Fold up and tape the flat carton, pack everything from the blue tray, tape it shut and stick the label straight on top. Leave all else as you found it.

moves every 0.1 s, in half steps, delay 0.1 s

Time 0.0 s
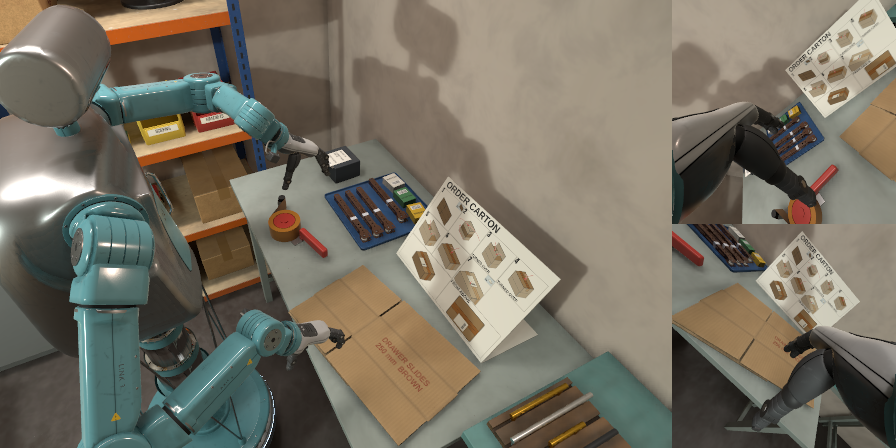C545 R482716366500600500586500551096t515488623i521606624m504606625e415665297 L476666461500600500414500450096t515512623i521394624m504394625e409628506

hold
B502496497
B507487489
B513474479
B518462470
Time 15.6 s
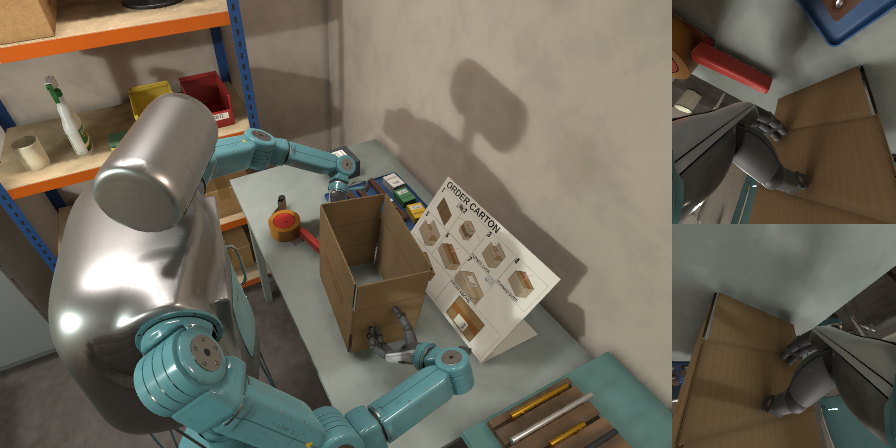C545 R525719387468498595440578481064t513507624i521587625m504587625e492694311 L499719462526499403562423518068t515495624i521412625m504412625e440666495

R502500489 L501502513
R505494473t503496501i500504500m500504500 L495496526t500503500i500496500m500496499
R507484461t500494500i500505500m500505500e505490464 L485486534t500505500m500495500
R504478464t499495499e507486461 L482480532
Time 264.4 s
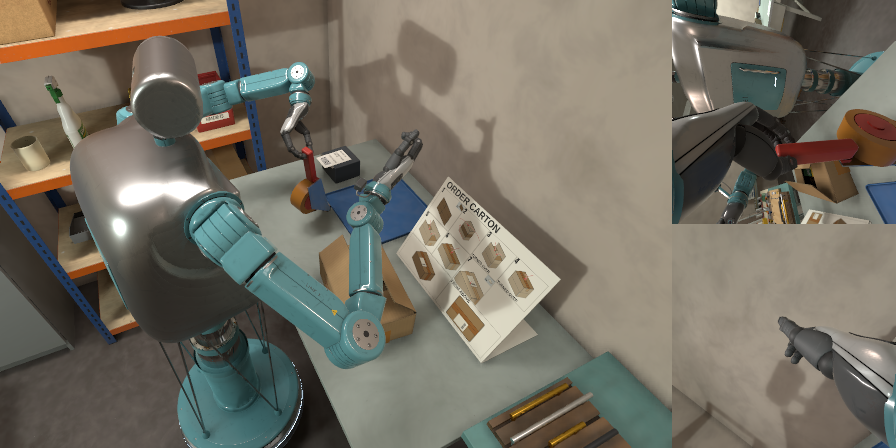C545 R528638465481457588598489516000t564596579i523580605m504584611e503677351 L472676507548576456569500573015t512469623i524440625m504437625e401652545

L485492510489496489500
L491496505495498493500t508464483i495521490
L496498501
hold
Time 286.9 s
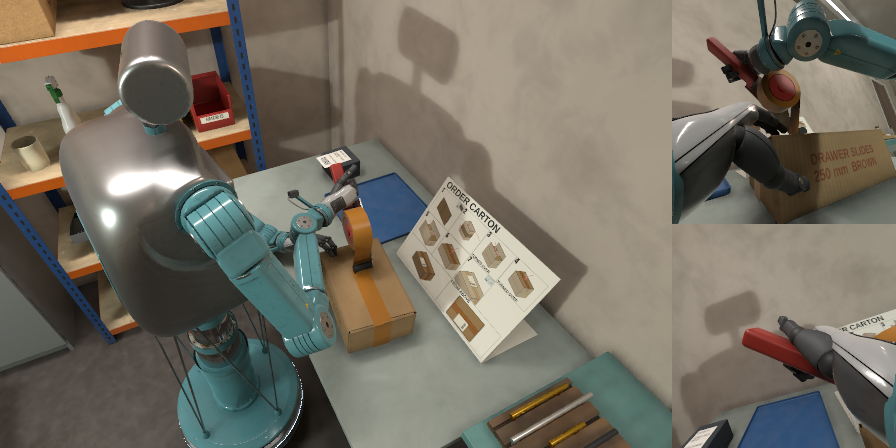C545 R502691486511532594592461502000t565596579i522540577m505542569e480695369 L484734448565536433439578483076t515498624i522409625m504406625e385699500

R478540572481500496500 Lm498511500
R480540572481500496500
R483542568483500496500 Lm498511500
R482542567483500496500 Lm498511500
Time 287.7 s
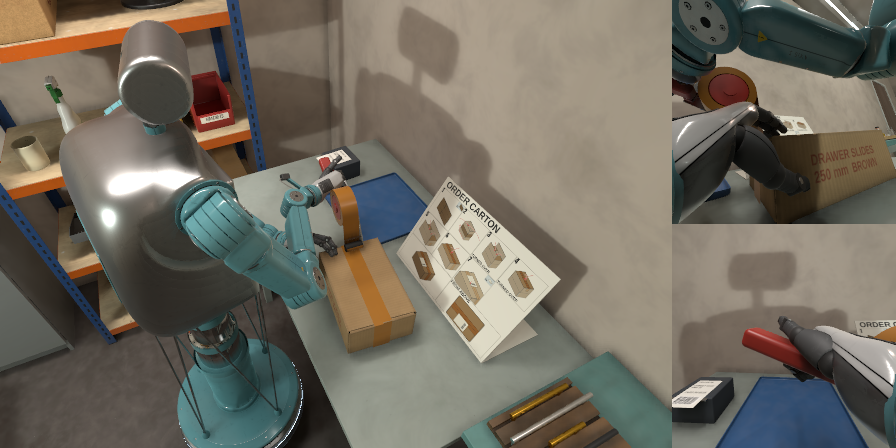C545 R494709514516558580588456515000t565596579i522540577m505542569e475696400 L484734448565535433440578483075t515498624i522409625m504407625e385699500

R490528540482496498500 Lm499512500
R489526534480496499500
R492528524478494500500e506482532
R495530515478492500500i500500492e516480524
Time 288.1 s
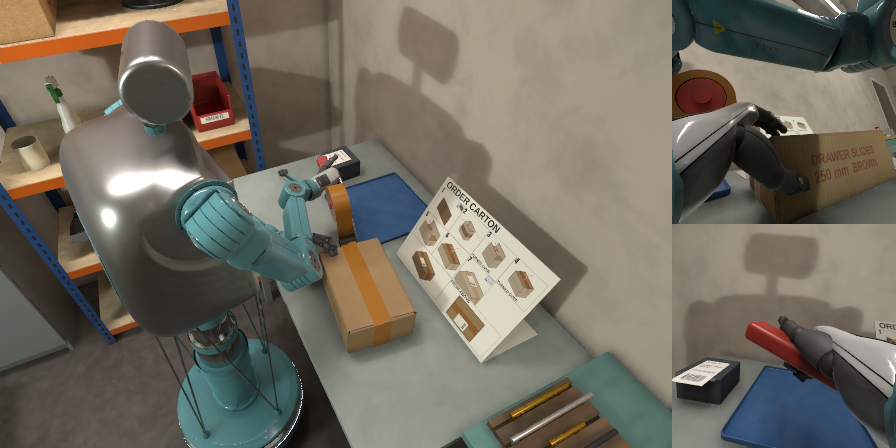C545 R491716522515568571587457523000t564597578i522540575m505542569e472693410 L484734448565535433440578483075t515498624i522409625m504407626e385699500

R500526500485494499500e516486509 Lm498512499
R504516488491496499500
R506508483492496501500 Lm498512499
R504506483492496501500
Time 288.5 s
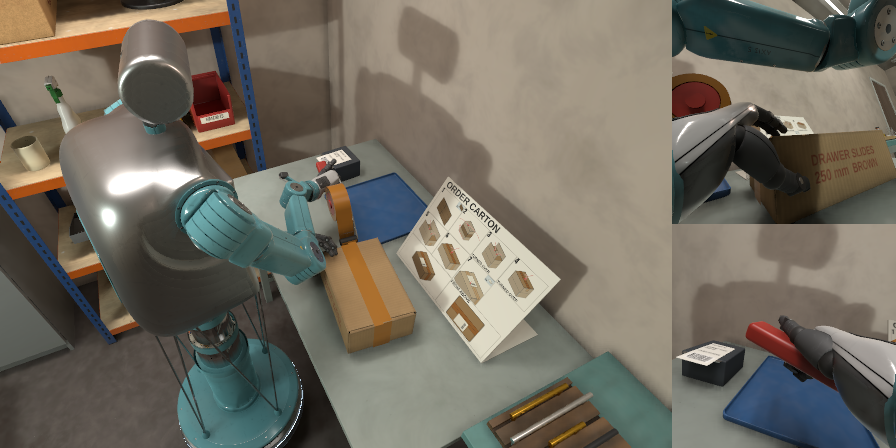C545 R491722523513574565586459530000t565597578i522540575m505542569e475691412 L484734448565535433440578483075t515498624i522409625m504408625e385699500

R502508489 Lm499512499
R505518490494500500500
R505530492
R505538492
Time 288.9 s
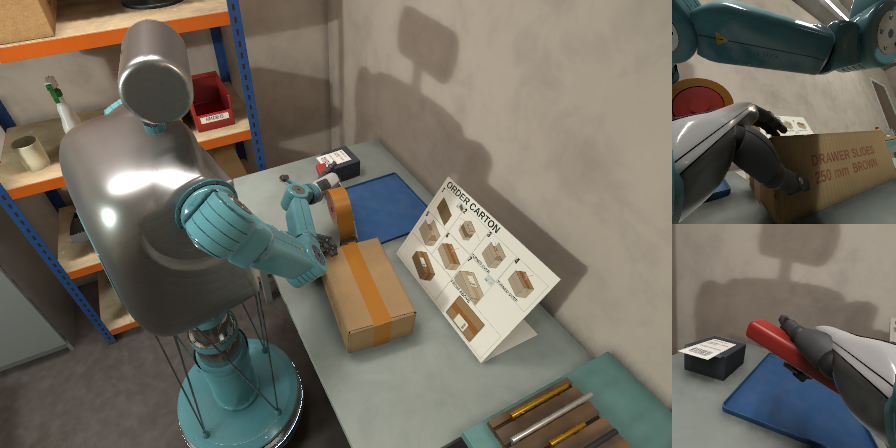C545 R491724522511576565586460532000t565597577i522540575m505542570e475691410 L484734448565535433440578483075t515498624i522409625m504408625e385699500

R505536492497500499500
R507522489504500500500
R508488482517500504500e515506473 Lm498513499
R510454475526500507500e527506458
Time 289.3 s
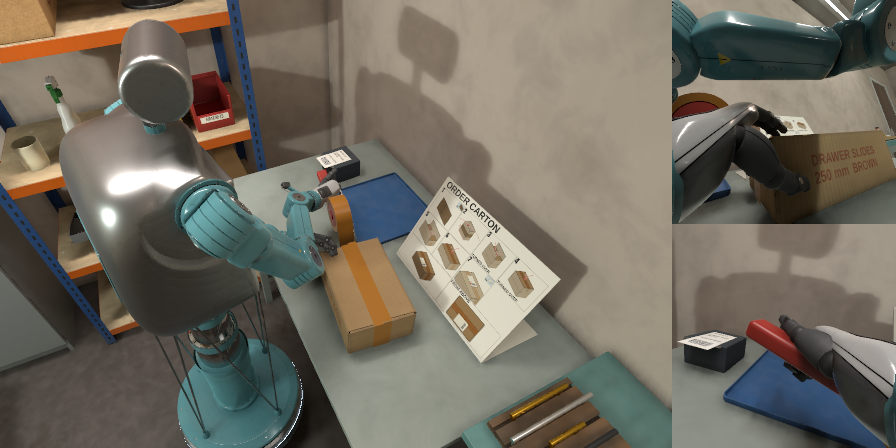C545 R491730521510574567586460531000t565597577i522540575m505542570e473692410 L484734448565535433440578483075t515498624i522409625m504408625e385699500

R510436470529500508500
R513432465531500509500
R515432460533500509500
R516434458533500509500
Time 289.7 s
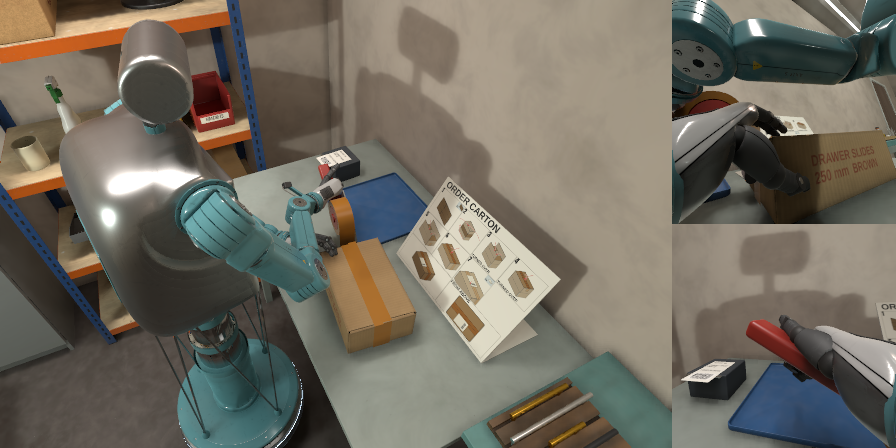C545 R492718517506557582589460521000t565597577i522540575m505542570e477694401 L484734448565535433440578483075t515498624i522409625m504408625e385699500

R516438453531500509500
R518440451531500508500
R519446448531500508500
R517452449529500508500
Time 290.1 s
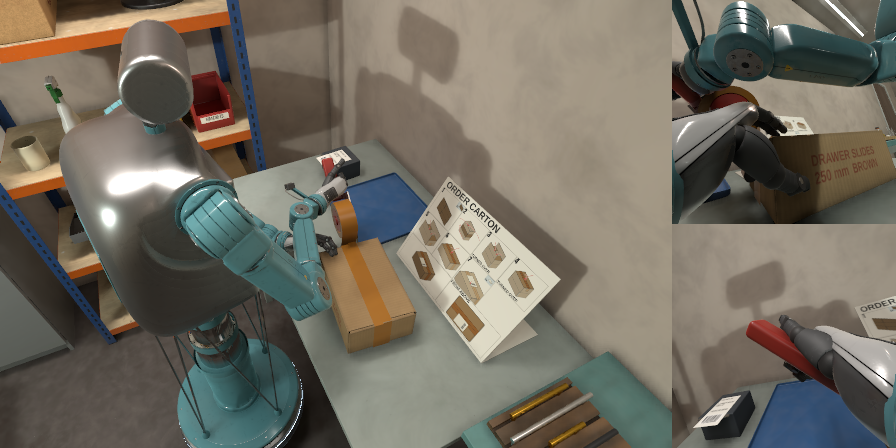C545 R494703509502534594592463511000t565597577i522540575m505542570e478696389 L484734448565535433440578483074t515498624i522409625m504408625e385699500

R514460452524500506500e506500455
R514470458519502504500e507498463
R510482477511502502500 Lm499513498
R506490498505504502500
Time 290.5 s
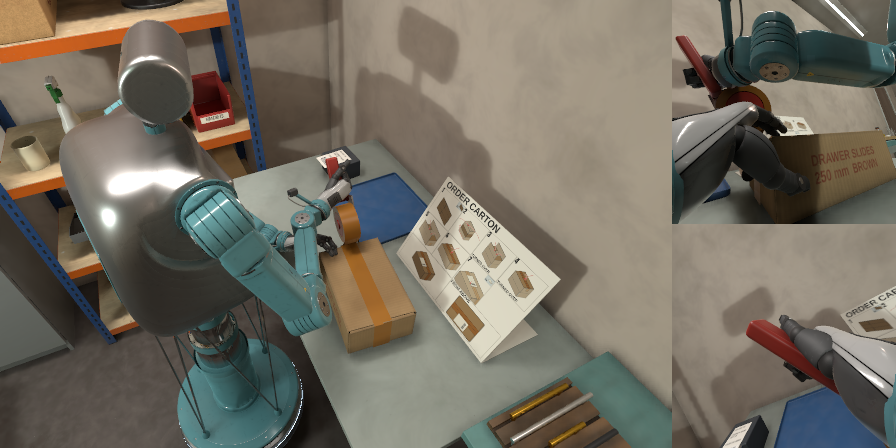C545 R497694500500513599594467504000t565597577i522540575m505542570e478697380 L484734448565535433440578483074t515498624i522409625m504408625e385699500

R497488527503504501500
R489480549501506502500
R485460555501504502500
R488440547501504502500 Lm499512499
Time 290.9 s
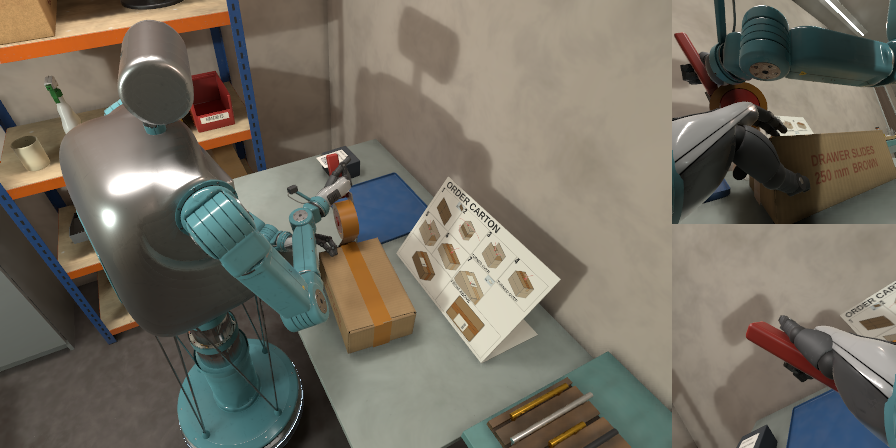C545 R496691504503506600595469499000t565597578i521540575m505542569e476698386 L485734448565535433440578483074t515498624i522409625m504408625e385699500

R492428535500502500500
R492430524500500500500
R496454512500500500500 Lm499512500
R500482504
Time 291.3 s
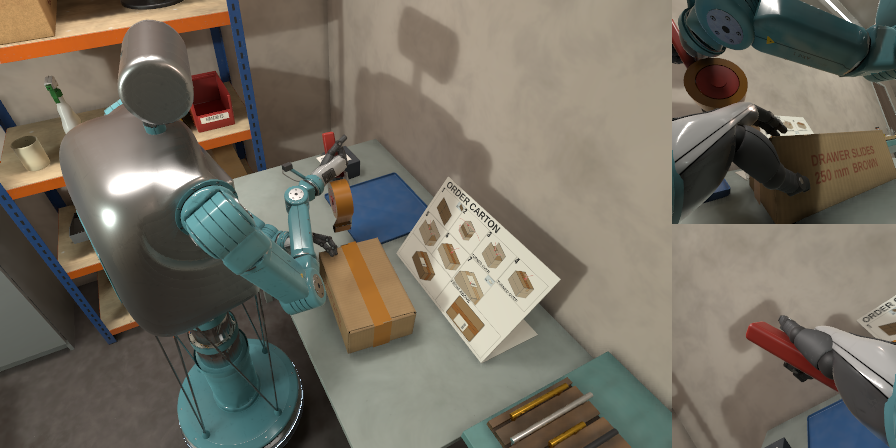C545 R494677512504504600595470497000t565597578i521540575m505542569e475697395 L485734448565535433440578483074t515498624i522409625m504408625e385699500

hold
Lm498513500
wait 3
R502502499
hold
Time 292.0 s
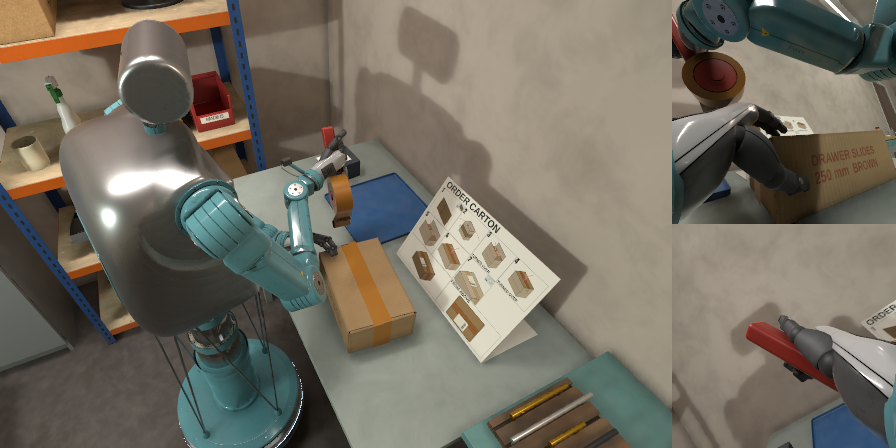C545 R494675513504503600595470497000t565597578i521540575m505542569e475697396 L484734448565535433440578483075t515498624i522409625m504408625e385699500

R502502499 Lm499513499
hold
hold
hold
R519484482512500504500 L493484511503496507500t500494500i499505500m499503500
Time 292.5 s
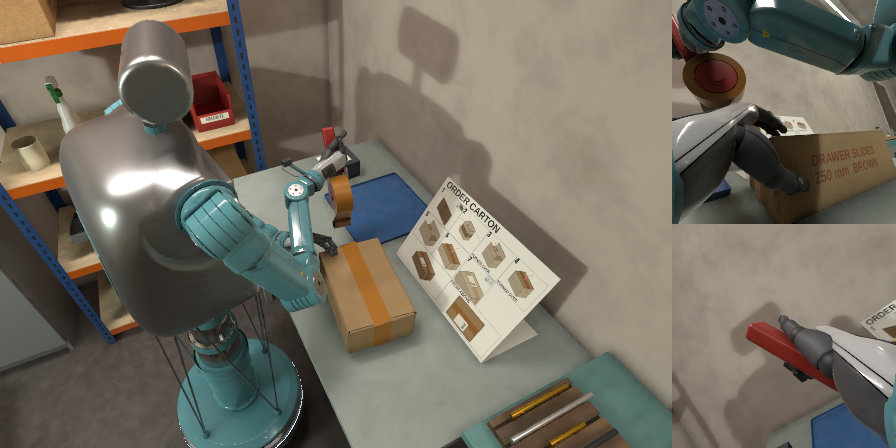C545 R494675513504503600595470497000t565597578i521540575m505542569e475697396 L484734448565535433440578483074t515498624i522409625m504408625e385699500

R539468462529498508500e517498470 L485458529508494510500t500488500i499511500m500501500
R552458450538494511500e524496463 L468448563518490513500t500488500i500512500m500498500
R556452449541490512500e527492464 L457450589527488515500t500499500i500502500m500501500
R558450450538486516500 L454444599534492517500t500492500i500504500m500508500
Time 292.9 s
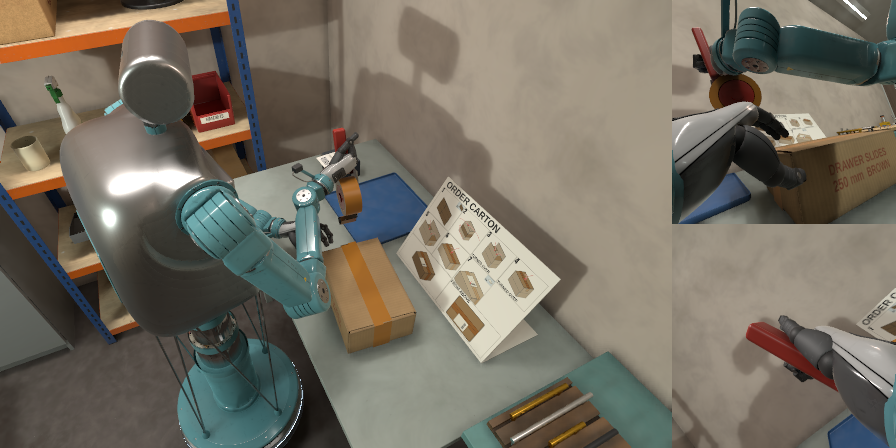C545 R502668505502480598597477493000t565597578i521540575m505542569e477696391 L480727458566546441435575486058t515487624i521419625m504409625e375698507

R561448451534482517500 L463430595541498517500t500499500m500502500
R560448454527478515500 L472416585545502517500t500497500i500505500m500505500
R553454460520478514500 L481404574546506515500t500498500m500505500
R532472477512486508500 L494392558545508511500
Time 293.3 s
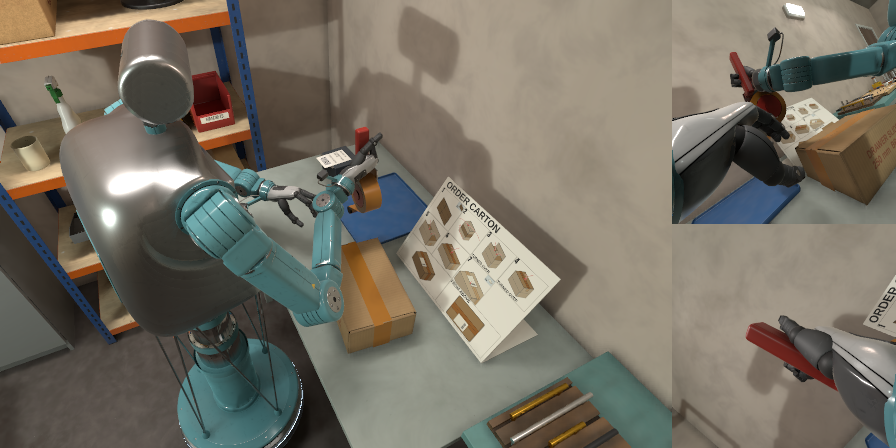C545 R514656495492457590599489503000t565597578i521540575m505542569e485693384 L472712478559570459426567507051t515485624i521423626m504415626e361686523

R512490493503494503500 L506386545544510509500m500505500
L520382529543512505500t500497500i500503500m500502500
Ri501500494m500502494 L533380513539514502500t501483497i500512498m500506499
L542382499539518502500t500501500i500499500m500503500
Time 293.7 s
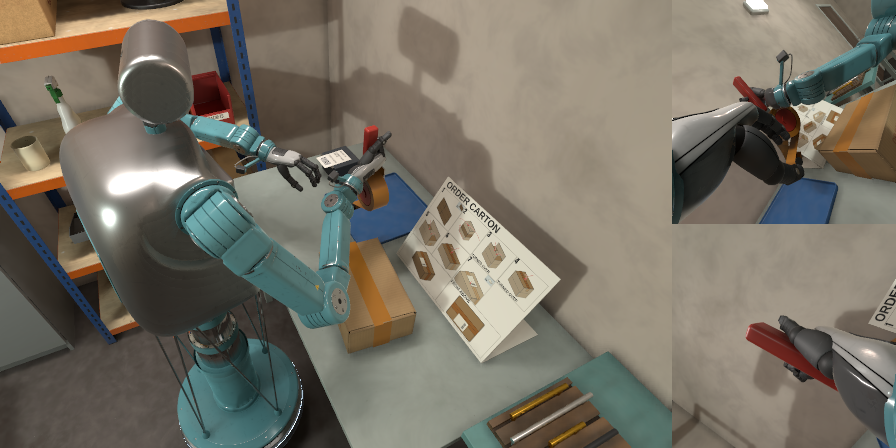C545 R517653493489453588599492507000t565596578i521540575m505542569e488691381 L474688487553582480424557533043t515481624i521425626m504421626e367668540

L549384488541522501500t500504500i500496500
L555386481542524503500e614392519
L561388475543524505500
L566392471543526505500
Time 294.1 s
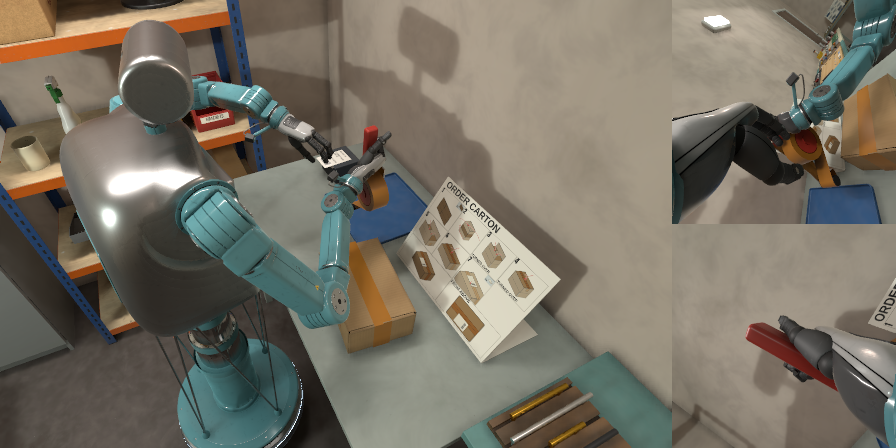C545 R517654493490453588599492507000t565596578i522540575m504542569e488692381 L485665485549587497431541559043t515482624i521424625m504424626e387648547

L571396467542526503500
L575402465541524501500
L575406467541522501500
L564420471537518501500
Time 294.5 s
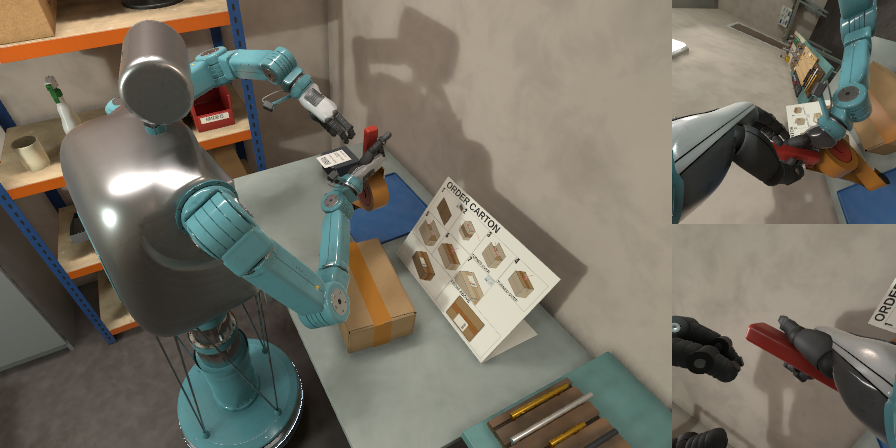C545 R517654493490453588599492507000t565596578i522540575m504542569e488692381 L500644479548587516442517580043t515482624i521424625m504424626e411626540

L550436475530514499500
L532460483520510497500
L518476491512506498500
L507490497
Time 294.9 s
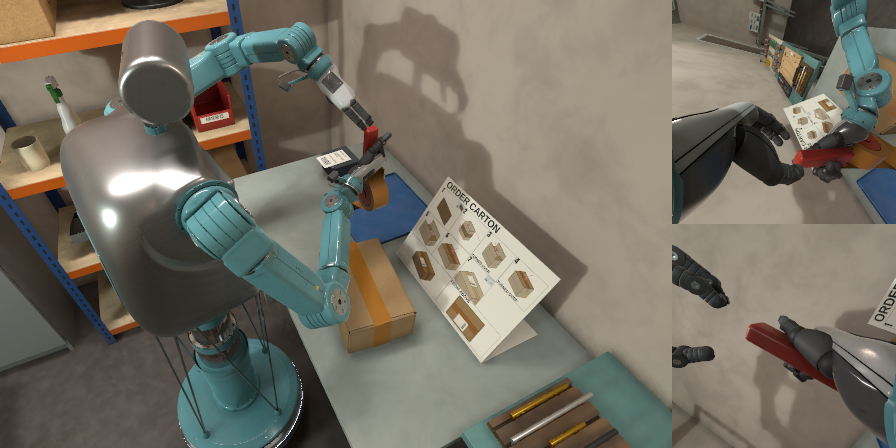C545 R517654493490453588599492507000t565596578i522540575m504542569e488692381 L510632475549583527451501587043t515482624i521424625m504424626e424613528

hold
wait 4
R500498500 L500500500
R498498501
hold
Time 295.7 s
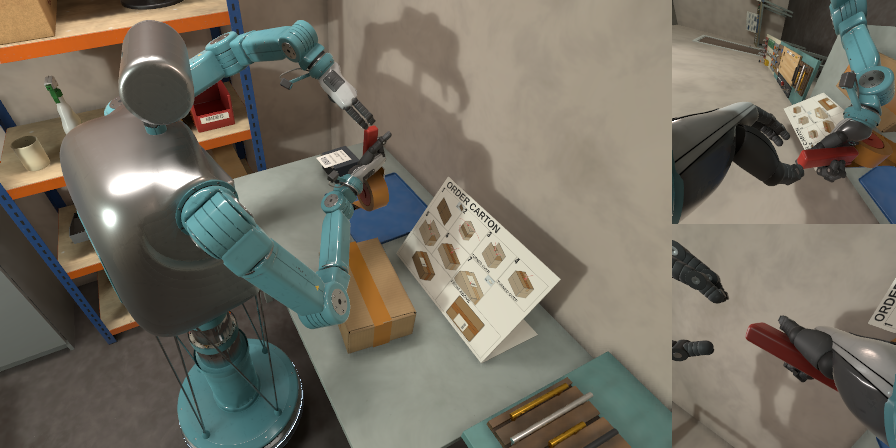C545 R517654493490453588599492507000t565596578i522540575m504542569e488692381 L510631475550582528451500587043t515482624i521424625m504424626e425612527

hold
hold
L512522504503506503500
L523544509506512504500
L526550512506510504500
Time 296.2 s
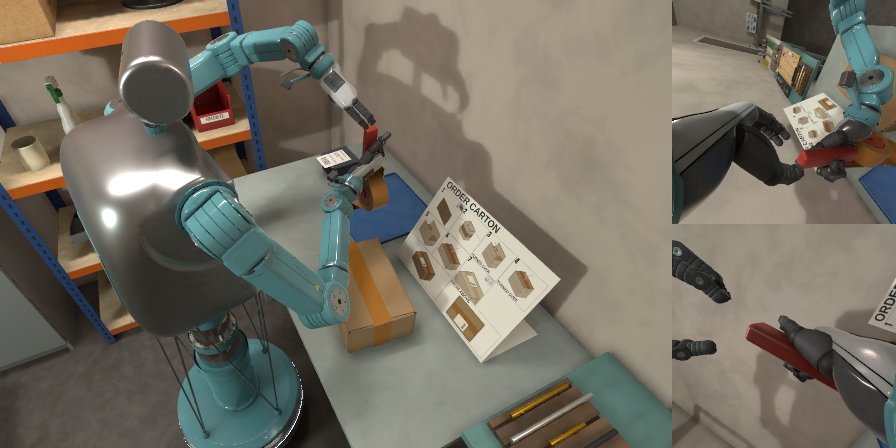C545 R516653493490453588599492507000t565596578i522540575m504542569e488692381 L511632475550582528452499588043t515482624i521424625m504424626e425613527

L521540511505506502500
R500498500 L519532510
L516528509
L510518505
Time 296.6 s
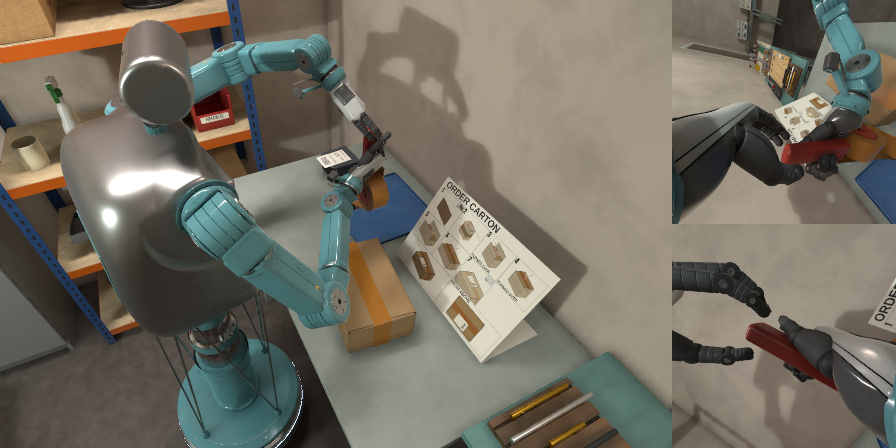C545 R517653493490453588599492507000t565596578i522540575m504542569e488692381 L516641477549582528457495590043t515482624i521424625m504424626e428618525

hold
hold
Lt500497500i500502500m500503500
Lt500495500i500505500m500506500
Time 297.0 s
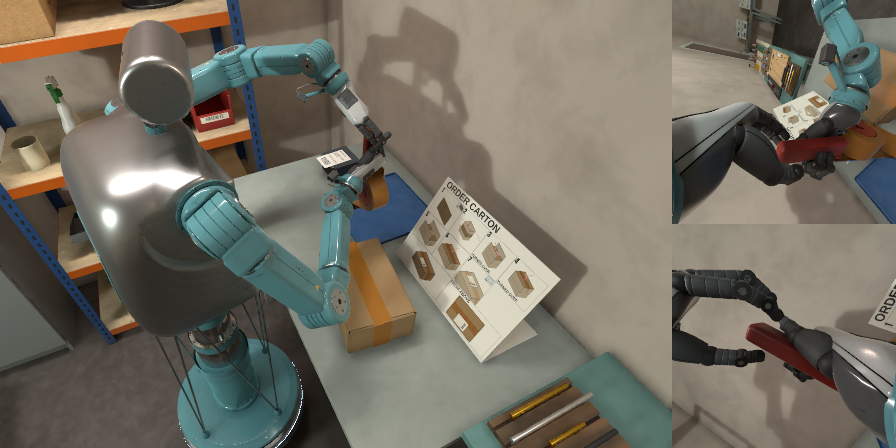C545 R517653493490453588599492507000t565596578i522540575m504542569e488692381 L518644478549582528457495590043t515482624i521424625m504424626e428619525

hold
Lt500496500i500505500m500506500
Lt500497500i500504500m500506500
Lt500497500i500504500m500506500
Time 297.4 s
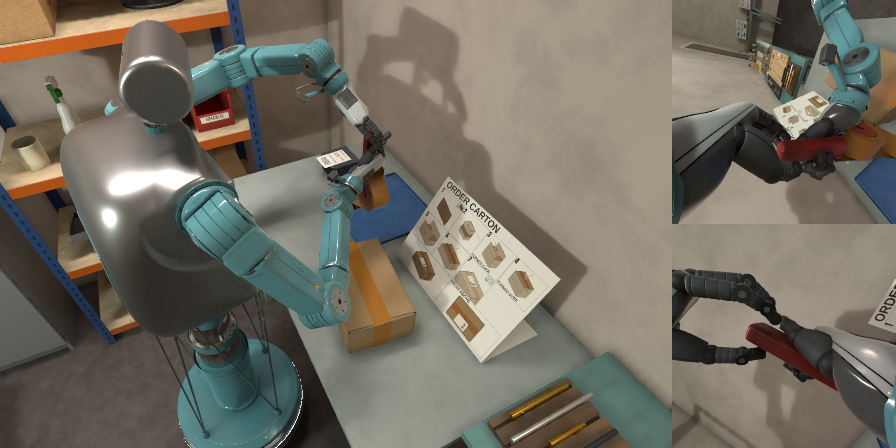C545 R517653493490453588599492507000t565596578i522540575m504542569e488692381 L517644478549582528457495590033t515478624i521429625m504430626e428619525

Lt500497500i500504500m500506500
Lt500496500i500504500m500506500
Lt500496500i500504500m500506499
Lt500496500i500505500m500500499
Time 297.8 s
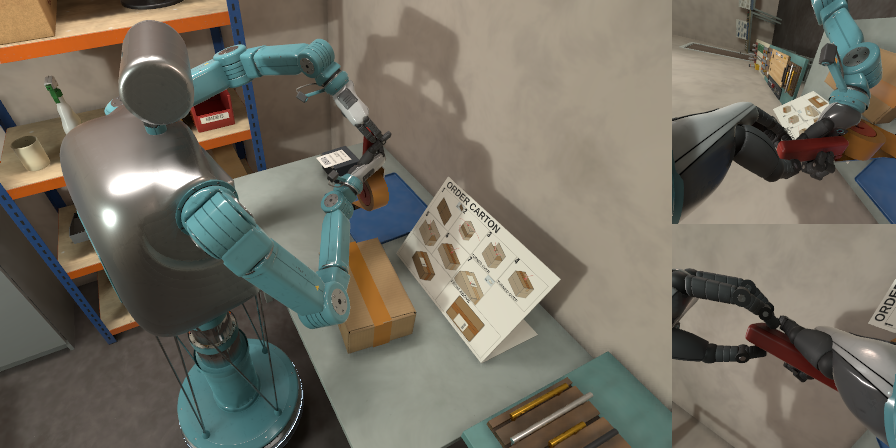C545 R517653493490453588599492507000t565596578i522540575m504542569e488692381 L517644478549582528457495590024t515474624i521434625m504437626e428619525

Lt500496500i500505500
Lt500501500i500505500
Lt500493498i500504498m500505498
Lt502478493i499514495m500509497
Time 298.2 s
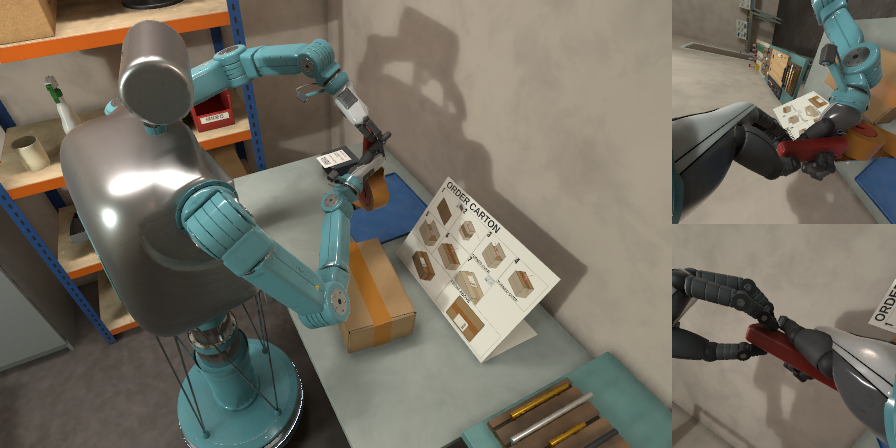C545 R517653493490453588599492507000t565596578i522540575m504542569e488692381 L517644478549582528457495590020t515472624i521438626m504437625e428619525

Lt504465485i499522490m501513495
Lt504463483i499524489m501513495
Li499524489m501514494
hold
Ri500500496m501501497 Lt505464483
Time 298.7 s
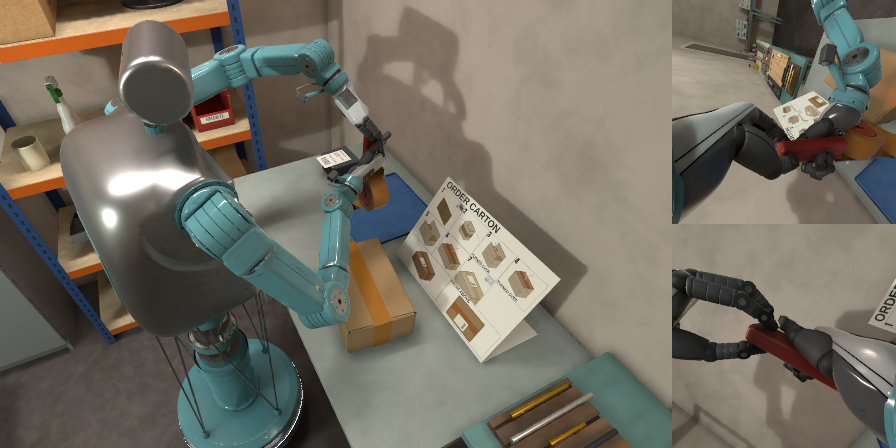C545 R517653493490454588599492507000t565596578i522540575m504542569e488692381 L517644478549582528457495590015t515469624i518439625m504439625e428619525

Ri500500495m501501496
hold
L500500500
Ri501501497m500501499
Ri500506506m500507513
Ri501520518m500518524
Ri501523518m500523528
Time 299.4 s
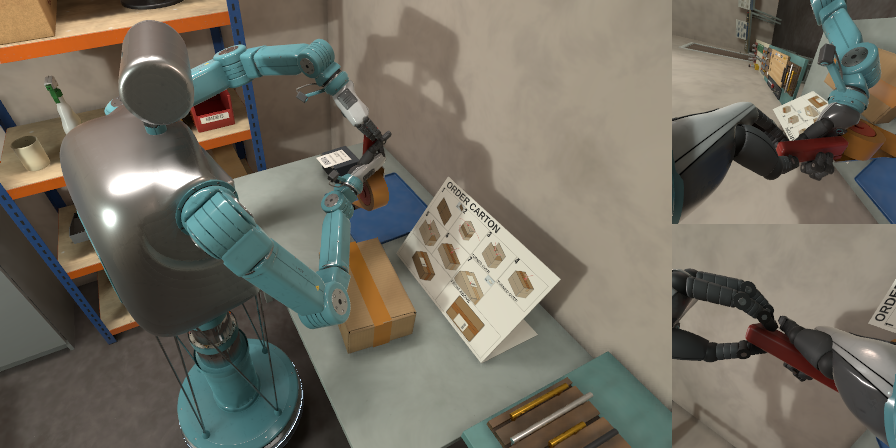C545 R517653493489454588599492508000t565596579i521541577m505542573e488692381 L517644478549582528457495590015t514469624i517439625m504439625e428619525

Ri501521513m500518518
Rt500499501i500510505m500511509
Rm500505503
hold
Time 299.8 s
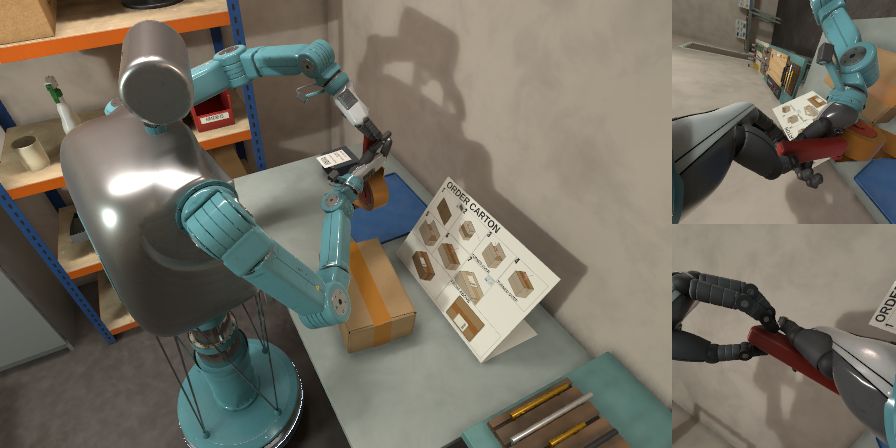C545 R517653493489454588599491507000t564596579i522565596m505565600e488692381 L517644478549582528457495590015t515469624i517439625m504439625e428620525

R504498488i501512507m500515509
R513494465i501513507m500517510
R521490449i501512506m500514507e515486449 Lt504464483i503525489
R525490441
